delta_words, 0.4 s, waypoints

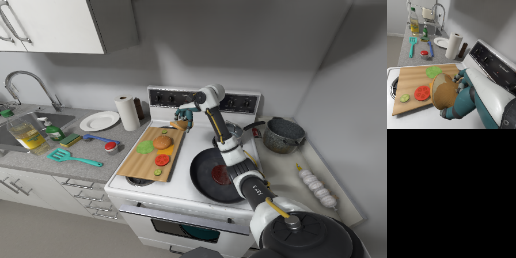R -57 398 548, -29 94 -20, -67 -5 74, 48, tips 15 3 124, 15 88 122, 6 44 73, -10 41 65, -22 39 58. Base. Head -33 37. Camera 619, 0 61 79, 100 0 0

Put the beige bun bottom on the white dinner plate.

R left 2 up 1 near 2 close 1t500501500i500499500m500500500r500500500l500500500 B530541489
